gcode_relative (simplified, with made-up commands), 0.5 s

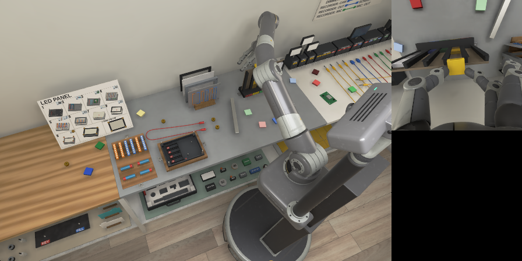R 668 -351 221, 0 0 -100, 43 90 0, 35, tips 0 -30 176, 30 106 171, 0 29 178, -30 103 172. Base. Camera -49 676 1334, 43 -33 -84, -62 -79 0

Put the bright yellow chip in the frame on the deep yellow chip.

G91 G1 X-0.6 Y0.5 Z7.5 A0.0 B-0.7 C0.0 S20.6
M100 (index) 0.0 -5.5 2.5
